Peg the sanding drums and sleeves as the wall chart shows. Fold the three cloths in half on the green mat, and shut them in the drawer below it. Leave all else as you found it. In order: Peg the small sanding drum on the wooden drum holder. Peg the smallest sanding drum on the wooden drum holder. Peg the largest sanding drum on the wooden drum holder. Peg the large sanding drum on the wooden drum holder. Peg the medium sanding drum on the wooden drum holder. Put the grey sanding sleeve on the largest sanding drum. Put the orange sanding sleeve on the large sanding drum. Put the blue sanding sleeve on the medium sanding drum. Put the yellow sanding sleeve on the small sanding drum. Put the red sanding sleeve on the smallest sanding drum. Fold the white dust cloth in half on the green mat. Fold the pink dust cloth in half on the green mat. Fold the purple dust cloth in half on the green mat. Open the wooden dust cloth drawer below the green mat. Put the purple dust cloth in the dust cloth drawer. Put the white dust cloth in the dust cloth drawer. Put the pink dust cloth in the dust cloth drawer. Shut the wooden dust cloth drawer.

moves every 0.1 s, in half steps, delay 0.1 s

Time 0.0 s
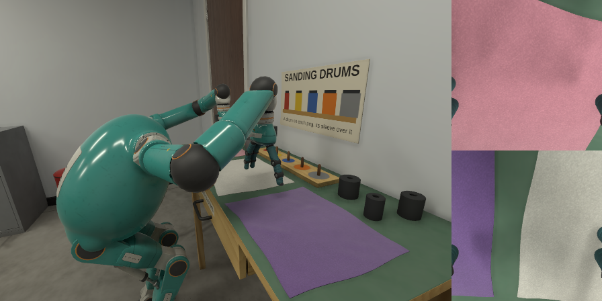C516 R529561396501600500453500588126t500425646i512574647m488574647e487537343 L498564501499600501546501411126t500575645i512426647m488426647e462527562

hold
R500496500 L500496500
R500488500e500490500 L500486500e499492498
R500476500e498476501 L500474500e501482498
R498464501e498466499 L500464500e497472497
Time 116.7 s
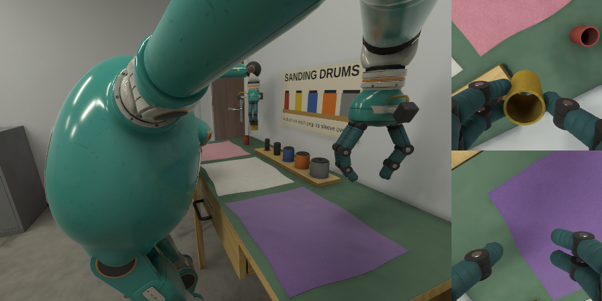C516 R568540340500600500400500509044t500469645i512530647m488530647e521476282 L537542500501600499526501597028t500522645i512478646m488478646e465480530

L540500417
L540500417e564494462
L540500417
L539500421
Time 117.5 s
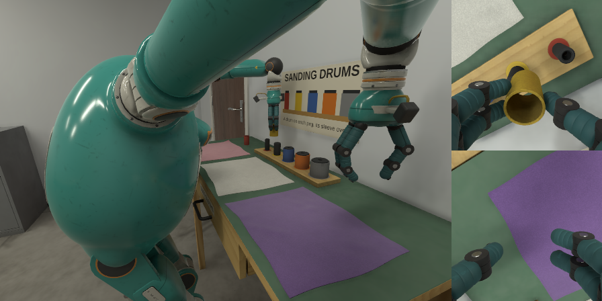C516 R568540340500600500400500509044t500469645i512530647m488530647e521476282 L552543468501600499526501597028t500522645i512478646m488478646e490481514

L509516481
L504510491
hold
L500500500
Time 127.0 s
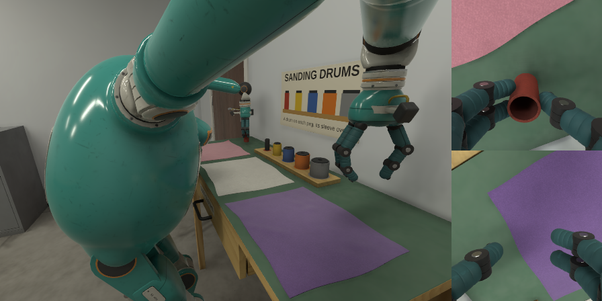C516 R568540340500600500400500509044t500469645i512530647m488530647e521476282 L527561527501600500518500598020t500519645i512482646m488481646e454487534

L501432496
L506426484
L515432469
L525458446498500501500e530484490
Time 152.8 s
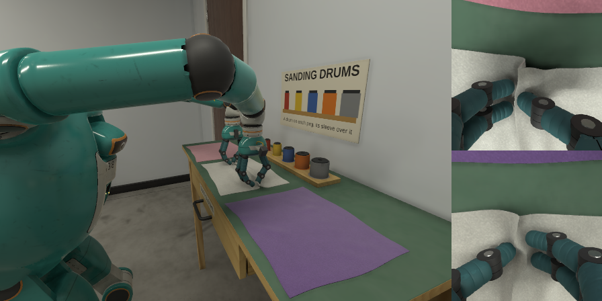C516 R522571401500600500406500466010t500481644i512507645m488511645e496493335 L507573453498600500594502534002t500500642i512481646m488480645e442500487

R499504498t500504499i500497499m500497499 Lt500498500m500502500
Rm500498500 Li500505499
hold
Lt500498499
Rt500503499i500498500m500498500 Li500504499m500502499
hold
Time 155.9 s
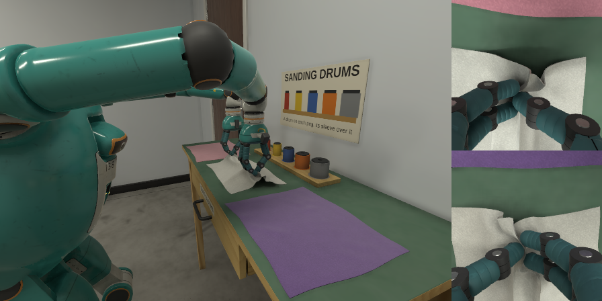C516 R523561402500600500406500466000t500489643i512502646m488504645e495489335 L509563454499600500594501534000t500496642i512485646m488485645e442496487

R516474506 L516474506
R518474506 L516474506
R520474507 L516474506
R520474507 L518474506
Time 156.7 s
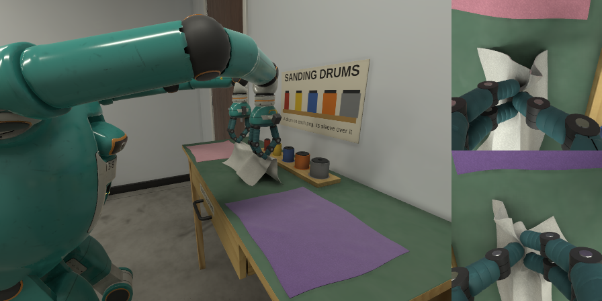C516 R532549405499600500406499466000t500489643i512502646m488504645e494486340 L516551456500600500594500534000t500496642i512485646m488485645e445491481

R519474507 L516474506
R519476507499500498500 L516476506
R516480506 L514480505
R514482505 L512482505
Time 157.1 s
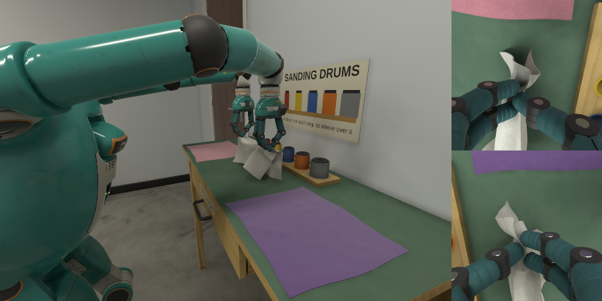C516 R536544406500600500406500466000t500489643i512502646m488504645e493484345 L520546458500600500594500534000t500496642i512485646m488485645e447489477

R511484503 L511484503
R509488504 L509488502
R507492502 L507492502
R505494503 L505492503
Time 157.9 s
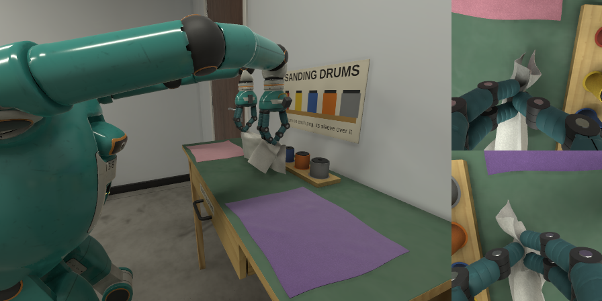C516 R538540407500600500406500466000t500489643i512502646m488504645e492483349 L522542459500600500594500534000t500496642i512485646m488485645e449487473

hold
R500500500
hold
hold
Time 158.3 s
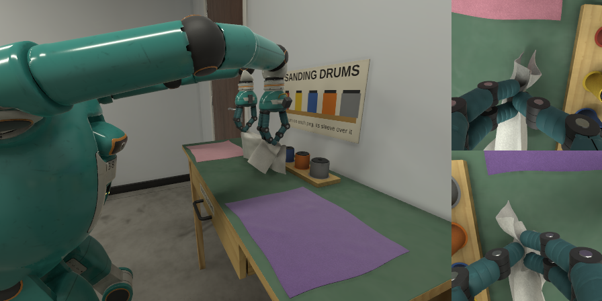C516 R539540407500600500406500466000t500489643i512502646m488504645e492483349 L522542459500600500594500534000t500496642i512485646m488485645e449487473

hold
hold
hold
hold
hold
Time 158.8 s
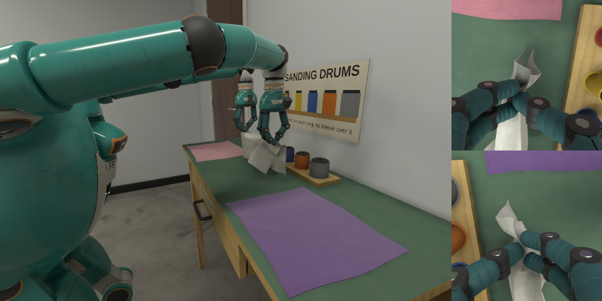C516 R539540407500600500406500466000t500489643i512502646m488504645e492483349 L522542459500600500594500534000t500496642i512485646m488485645e449487473

hold
R500498500 L501498502
R502494499 L502494501
R504488501 L502488501
R506484498t500514493 L503484503
R508480498 L503482505
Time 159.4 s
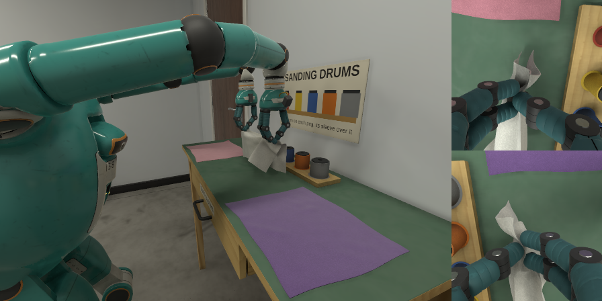C516 R539539407500600500406500466000t500489643i512502646m488504645e492483350 L523540459500600500594500534000t500496642i512485646m488485645e449487472

R508480498 L503482505
R506486498 L503486503
R504492499 L501492502
hold
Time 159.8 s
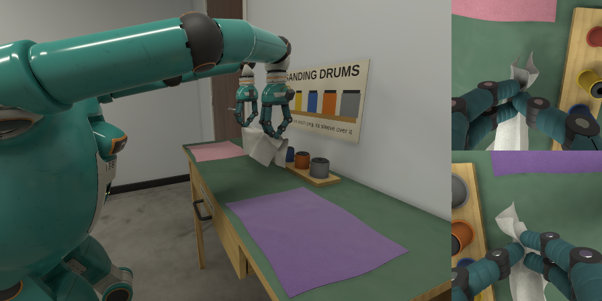C516 R540535407500600500406500466000t500489643i512502646m488504645e491481351 L524537460500600500594500534000t500496642i512485646m488485645e450485470

hold
L501500502
hold
hold
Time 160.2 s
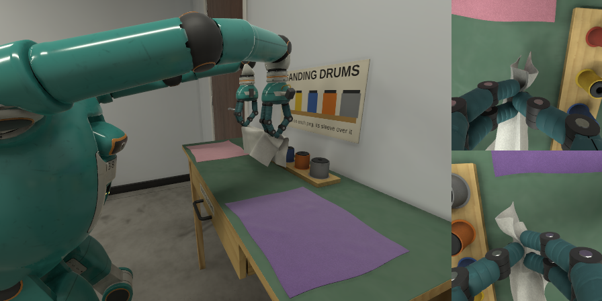C516 R540534407500600500406500466000t500489643i512502646m488504645e491481351 L524536460500600500594500534000t500496642i512485646m488485645e450485470

hold
hold
hold
hold
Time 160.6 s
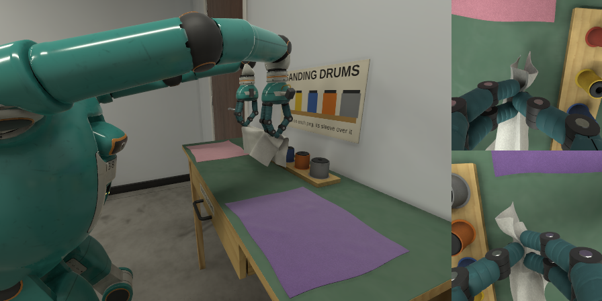C516 R540534407500600500406500466000t500489643i512502646m488504645e491481351 L524536460500600500594500534000t500496642i512485646m488485645e450485469

hold
L498500501
R497500497 L496500499
R492500494 L491500498
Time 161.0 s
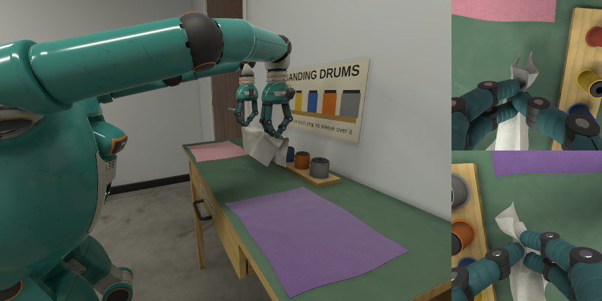C516 R540534407500600500406500466000t500489643i512502646m488504645e491481351 L523536460500600500594500534000t500496642i512485646m488485645e450485470

R488500493 L487500497
R484502494 L484500496
R480500493 L480500495
R477500490 L473500493
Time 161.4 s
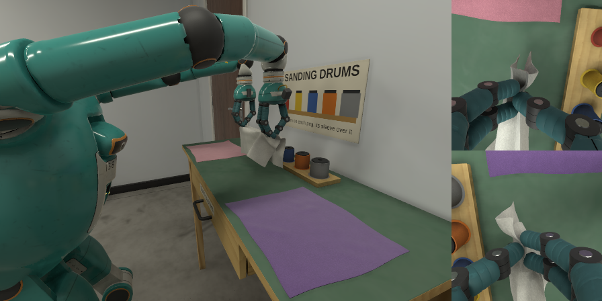C516 R537535406500600500406500466000t500489643i512502646m488504645e492480348 L521536459500600500594500534000t500496642i512485646m488485645e448484473

R469500485e503484464 L466500488
R465502485e500480461 L463500487
R460500484e502486460 L459500486
R459500484e500490461 L457500487e474488536
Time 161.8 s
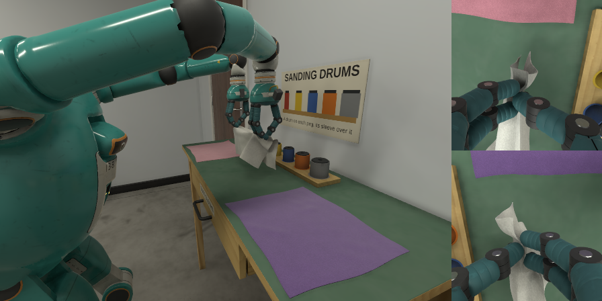C516 R530535403500600500406500466000t500489643i512502646m488504645e492477341 L514536456500600501594500534000t500496642i512485646m488485645e444483481

R458500482 L457502487e473488532
R456498483 L457498485
R456500483 L455502485
R458502482 L457502485
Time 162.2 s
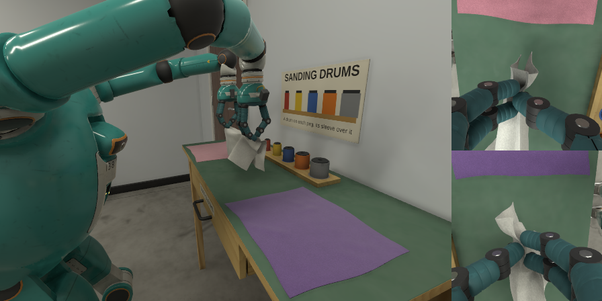C516 R521534400501600500406500466000t500489643i512502646m488504645e492475333 L504536453500600501594500534000t500496642i512485646m488485645e439481488

R458500482 L457502485
R456500483 L457502485
R456500483 L455500485
R457500485 L455500485
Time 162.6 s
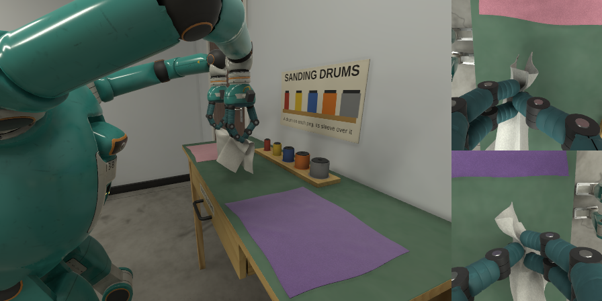C516 R512535397500600500406500466000t500489643i512502646m488504645e492473326 L495536449500600500594500534000t500496642i512485646m488485645e435480493

R457500485 L457500485
R458500482 L457502485500502500500
R458500482 L457502485
R461502486 L459504486
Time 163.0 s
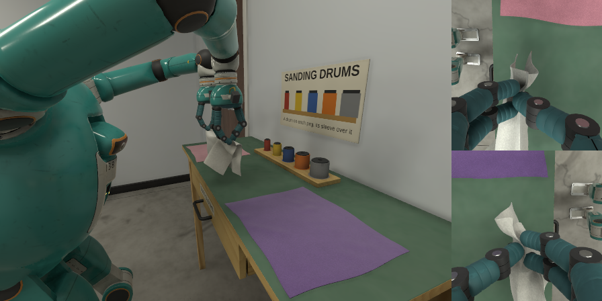C516 R503535393500600500406500466000t500489643i512502646m488504645e491471321 L486536446501600500594499534000t500496642i512485646m488485645e431479497

R477514492499500502500 L477516492499500502500
R495526497 L498528499
R514532505499500504500 L519532507499500504500
R528528511499500504500 L530528511499500504500
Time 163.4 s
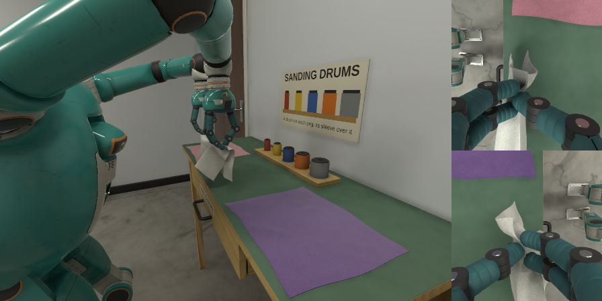C516 R499538392499600499406499466000t500489643i512502646m488504645e490472319 L482540445500600500594501534000t500496642i512485646m488485645e429480498

R534528512499500504500 L533528514499500504500
R534526512499500502500 L535526513499500504500
R536524511499500502500 L535524513497500505500
R537524513499500504500e505512528 L535524513
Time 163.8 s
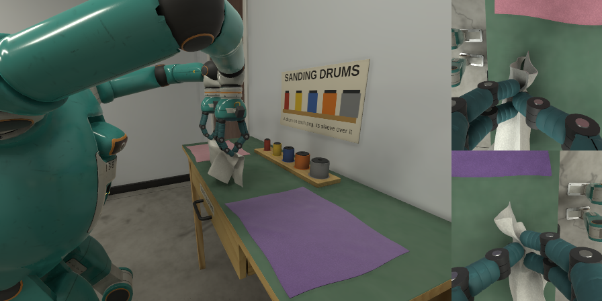C516 R506544395496600499406496466000t500489643i512502646m488504645e492477323 L490546447496600499594504534000t500496642i512486646m488485645e433484496

R537526513497500505500e506514529 L535526515499500502500
R535524513497500505500 L535526513499500504500e520512480
R534528512 L535528513497500505500
R534526512499500504500t500514494 L534526512499500504500
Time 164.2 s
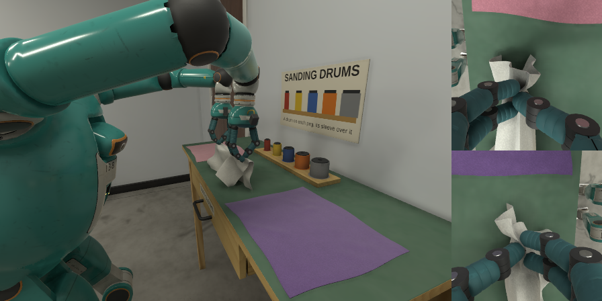C516 R514550398492600497406491466000t500489643i512502646m488504645e494481330 L497552450492600497594508534000t500496642i512486646m488485645e438488492

R530532511 L530534511499500504500
R528534511499500504500 L528534511499500504500
R527534509497500505500 L528532511499500504500
R527534509497500505500i500486493 L526534512497500505500
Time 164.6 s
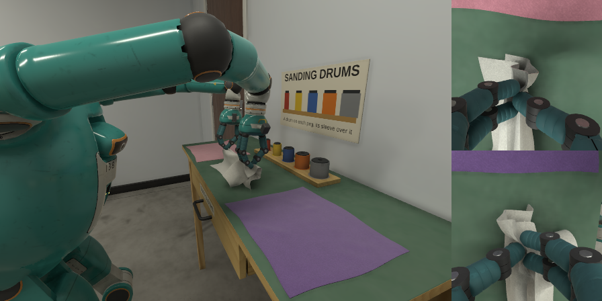C516 R521556400488599496407488466000t500490643i512502646m488503645e495486336 L504559453488599496593513534000t500496642i512486646m488485645e442492487

R523534508499500504500 L523536510497500505500
R519534507499500504500 L519536507
R516530504 L516530506501500502500
R511526503498500501500m500489495 L512526505
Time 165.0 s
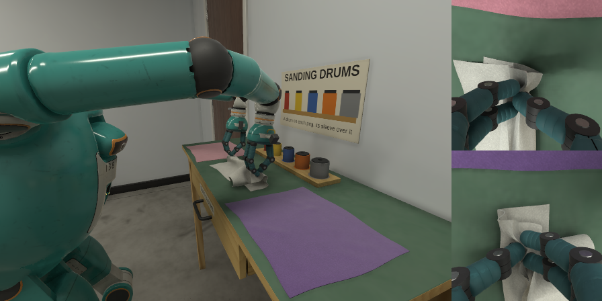C516 R525564402484599495407483466000t500490643i512502646m488503645e495493343 L509566454485599494593516533000t500496642i512486646m488485645e446498481

R507522502 L507522502
R505518503 L505518503500500500500
R507512502500502500500 L505514503
R504512501 L504512501
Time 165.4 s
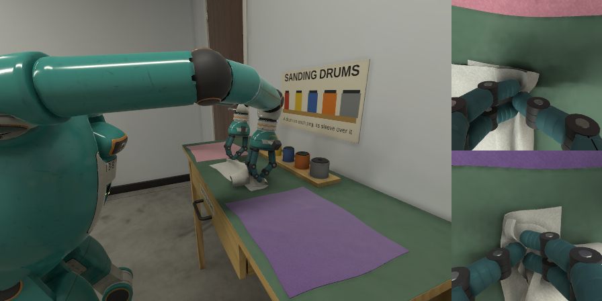C516 R527568402484599494407483466000t500490643i512502646m488503645e495496346 L510570455484599494593517533000t500496642i512486646m488485645e448501478

L502508501501500502500
hold
hold
hold
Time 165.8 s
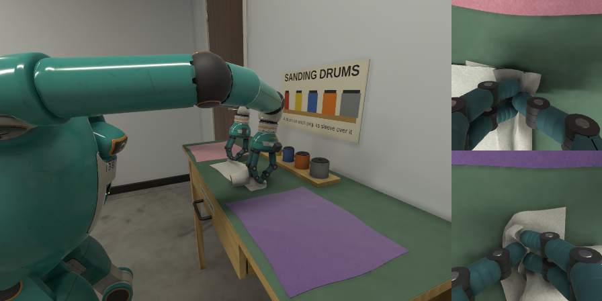C516 R527569402484599494407483467000t500490643i512502646m488503645e495497347 L511572455483598495593518533000t500496642i512486646m488485645e448502476

R504500501 L502498501499500498500
R506498500501500498500 L505496503
R509496502501500496500 L509496504501500496500
R514494505502500493500 L511494503502500493500
R516496506502500493500 L514494507504500491500
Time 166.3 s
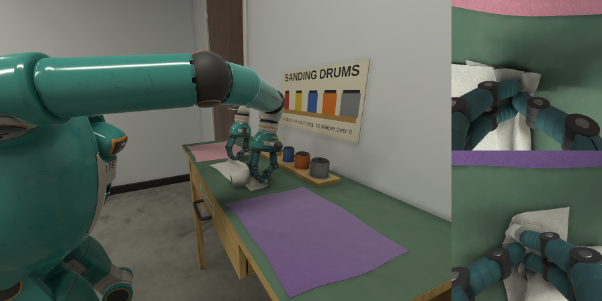C516 R529569403486599495407485467000t500490643i512502646m488503645e495497347 L512571455485599495593516533000t500496642i512486646m488485645e448502476

R518494506504500491500 L519494507504500491500
R519498507504500491500 L520496507504500491500
R519500507504500491500 L520498505504500491500m500507497
R519504507504500491500 L520502507504500491500m500506498
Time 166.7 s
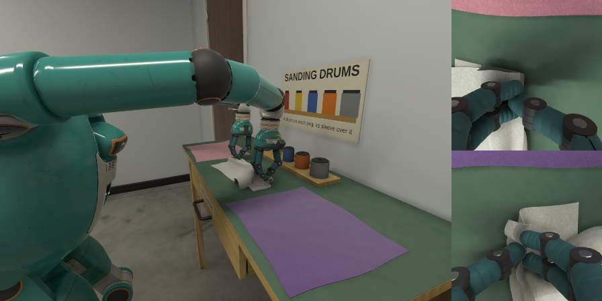C516 R533568404492600497406491467000t500490643i512502646m488503645e494496347 L516570457492600497594509534000t500492640i512489645m488488644e448501476

R519506507502500491500 L519504507502500493500i500510496
R518506506502500493500 L518504506502500493500
R516504506502500493500t500514493 L516504506502500493500
R511502503 L510502506m500506498
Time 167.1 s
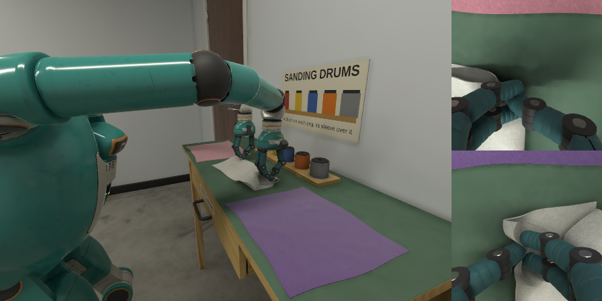C516 R537569406498600499406498466000t500490643i512502646m488503645e494497348 L520571458497600499594503534000t500492640i512489644m488489644e449501475

R505502503501500498500 L505502503501500498500
R502502501
L502500499
hold
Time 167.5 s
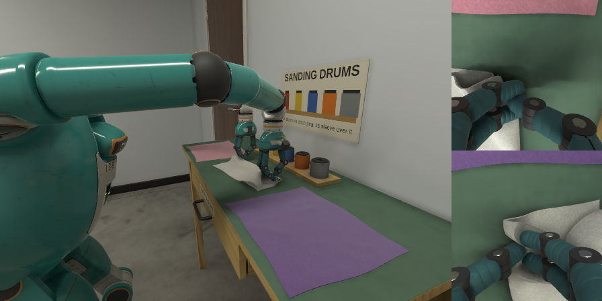C516 R538569406500600500406500466000t500490643i512502646m488503645e494497348 L521571459500600500594500534000t500492640i512489644m488490644e449502475

Li500510497
hold
Lt500493496
L497496497t500504500i500503498m500499499
L493492496499500502500t500519504i500489501m500488502
L491490496t500537506i500483502m500481503
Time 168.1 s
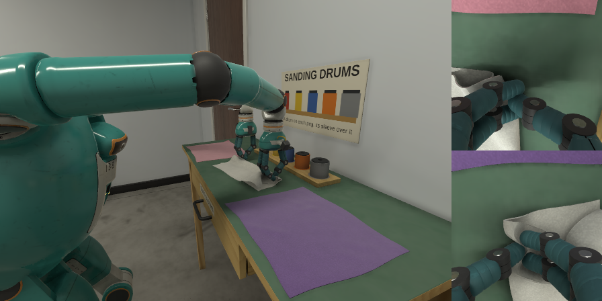C516 R538569406500600500406500466000t500490643i512502646m488503645e494497348 L521571459500600500594500534000t500493640i512490645m488490644e449501475

L493492496499500502500t500533506i500482502m500481503
L493492496499500504500t500524502i500487501
L493492496499500504500
L492492494499500502500i500496500
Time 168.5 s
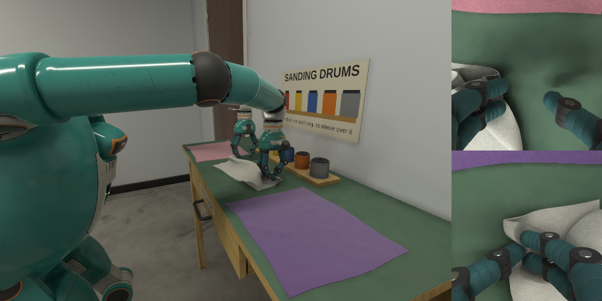C516 R538569406500600500406500466000t500490643i512502646m488503645e494497348 L519569458497600499594503534038t500527646i512473647m488471647e449500476

L493492496499500502500
L495496497
hold
hold
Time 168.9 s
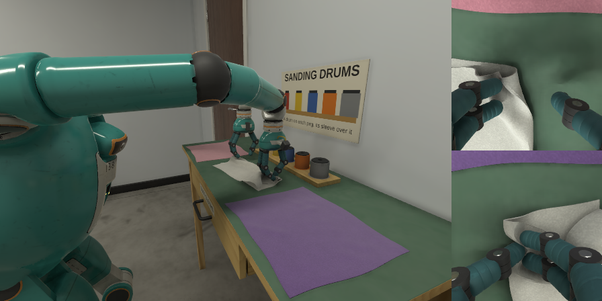C516 R538569406500600500406500466000t500490643i512502646m488503645e494497348 L518567457496600499594504534046t500532646i512469647m488470647e448499476

L500500500
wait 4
L500504500
L498508501
L498512499
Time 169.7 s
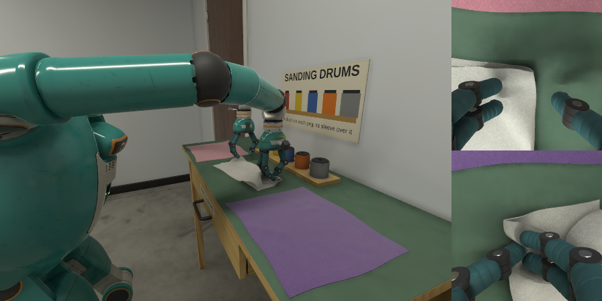C516 R538569406500600500406500466000t500490643i512502646m488503645e494497348 L518568457496600499594505534046t500532646i512469647m488470647e448499476

L499512498
L499512498
L499510498
L498510499
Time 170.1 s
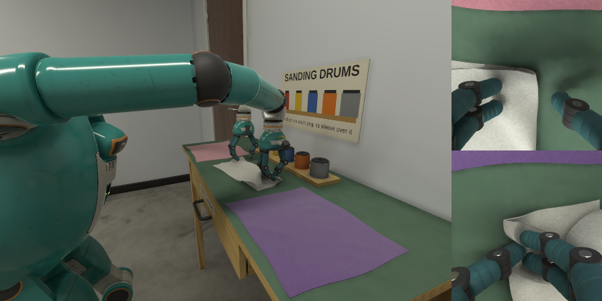C516 R538569406500600500406500466000t500490643i512502646m488503645e494497348 L518570457496600499594505534046t500532646i512469647m488470647e448501476

L498510501
hold
L500502500
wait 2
L500502500
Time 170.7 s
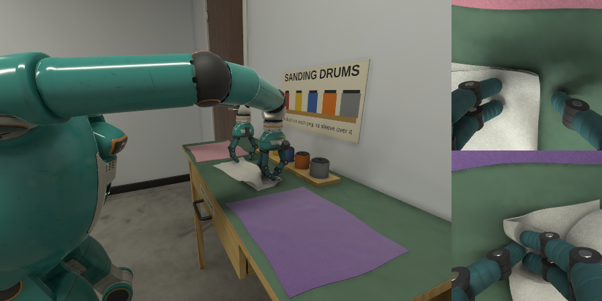C516 R538569406500600500406500466000t500490643i512502646m488503645e494497348 L517572456496600499594505534046t500532646i512469647m488470647e448502476

L500506500
L500506500
L500506500
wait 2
Lt500495500i500505500m500505500
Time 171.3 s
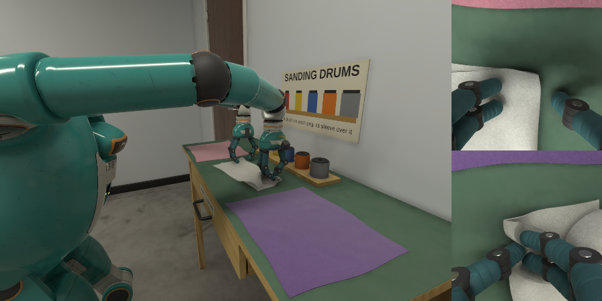C516 R538569406500600500406500466000t500490643i512502646m488503645e494497348 L517573456496600499594504534045t500532645i512469647m488470647e448502476

hold
Li500505500m500505500
Lt500495500i500505500m500505500
Lt500495500i500505500m500505500
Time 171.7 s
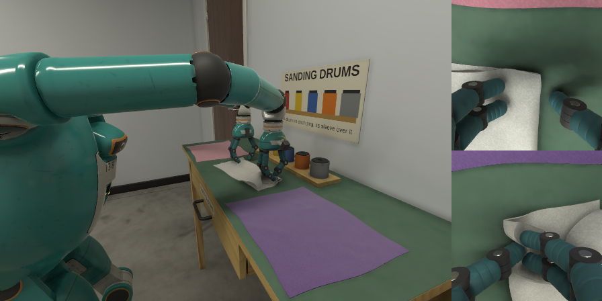C516 R538569406500600500406500466000t500490643i512502646m488503645e494497348 L518573456496600499594504534039t500529646i512472647m488474647e448502476

Lt500494500i500505500m500505500
Lt500494500i500505500m500505500
Lt500494500i500505500m500505500
Lt500493499i500506500m500505500
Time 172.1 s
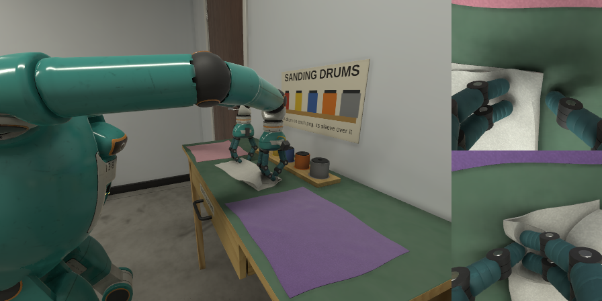C516 R538569406500600500406500466000t500490643i512502646m488503645e494497348 L518573456496600499594504534031t500526646i512476647m488480647e448502476

Lt500493499i500506500m500505500
Lt500493499i500506500m500505500
Lt500495500i500506500m500505500
Lt500495500i500506500m500505500
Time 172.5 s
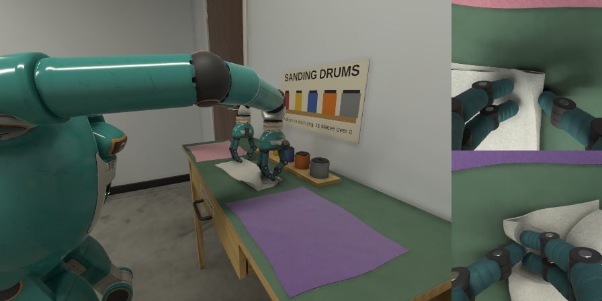C516 R538569406500600500406500466000t500490643i512502646m488503645e494497348 L517573456496600499594505534019t500519645i512480647m488486647e448502476

Lt500495500i500501499m500505500
Lt500495500m500505500
Lt500495500m500505500
Lt500495500m500506500
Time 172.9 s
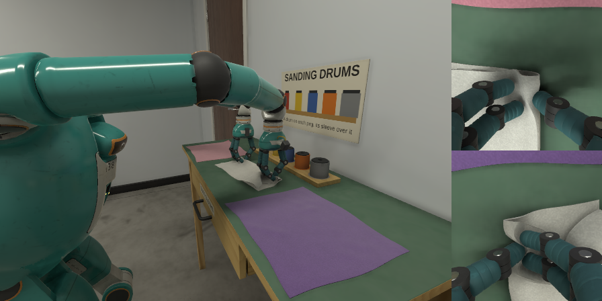C516 R538569406500600500406500466000t500490643i512502646m488503645e494497348 L517573456495600499594505534012t500514646i512480647m488490647e448502476

Lt500494499i500500501
Lt500494499m500501499
Lt500494499
Lt500498499i500502499m500504498
Lt500496498i500505498m500507498
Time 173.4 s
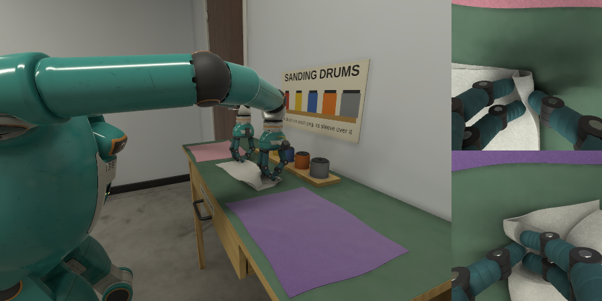C516 R538569406500600500406500466000t500490643i512502646m488503645e494497348 L517572456496600498594505534006t500509646i512480647m488492647e448502476

Lt500493496i500508497m500509497
Lt500493497
Li500504499m500506498
hold
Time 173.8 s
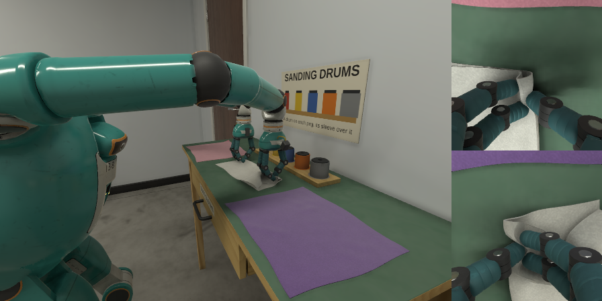C516 R538569406500600500406500466000t500490643i512502646m488503645e494497348 L518573456496600499594504534000t500508645i512486645m488495646e448502476

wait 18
L498500501t500489495i500505499m500510496
L498498501t500483491i500510497m500514493
L500498500t500483491m500515493
L500498500t500483491i500508497
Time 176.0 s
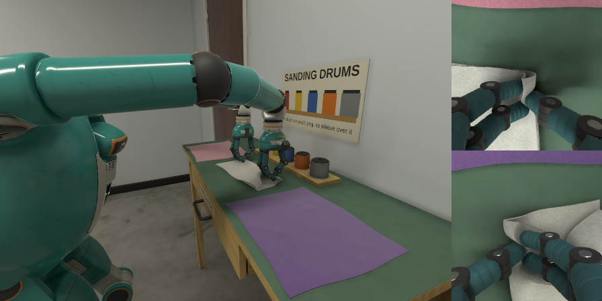C516 R538569406500600500406500466000t500490643i512502646m488503645e494497348 L517572456496600499594505534000t500506644i512489644m488495646e448502477

R504498501 L502494501m500516493
R507498502 L505492503
R507498502 L509494502
R509502504 L509498504
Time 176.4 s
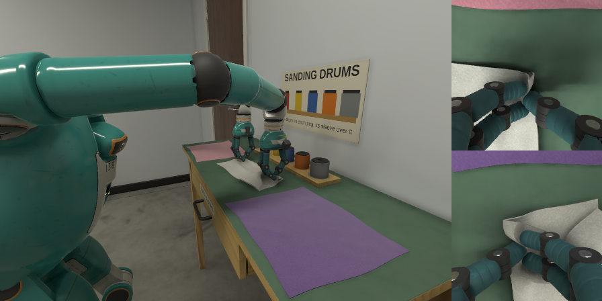C516 R539569407500600500406500467000t500490643i512502646m488503645e494497349 L518571457496600499594505534000t500505644i512492644m488496646e448501476

R511502503 L511500503
R509502504 L511502503
R509502504 L511502503
R509502504 L510500506
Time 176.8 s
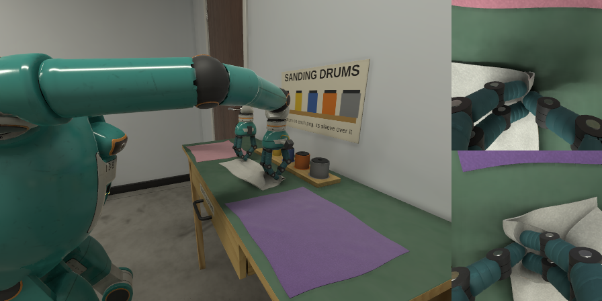C516 R541569407500600500406500466000t500490643i512502646m488503645e493498351 L520571457495600499594505534000t500505644i512492644m488496646e450502473

R509502504 L509500504
R509502504 L509500504
R507502502
hold
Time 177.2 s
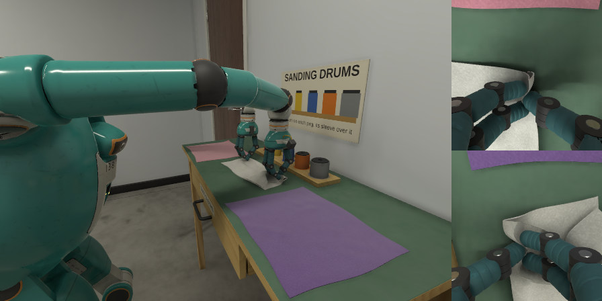C516 R543569408500600500406500466000t500490643i512502646m488503645e492500355 L522571458496600499594505534000t500505644i512492644m488496646e451503470

hold
Rm500490495
Rt500506497i500496497m500499498 Lt500494496i500499500m500506496
Rt500490501i500515500m500516501 Lt500512500i500487502m500487500
Rt500480502i500521500m500524502 Lt500523501i500479503m500478500
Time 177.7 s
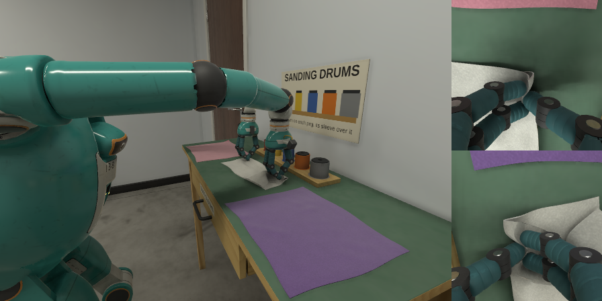C516 R543569408500600500406500466000t500490643i512503646m488504645e492500355 L522571458496600499594505534000t500506644i512491644m488495646e451503469

Rt500478502i500528501m500524502 Lt500527502i500480503m500478501
Ri500520501m500517501 Li500487501m500481500
Rt500494500 Lt500508500m500490500
Ri500504500 Lt500502500
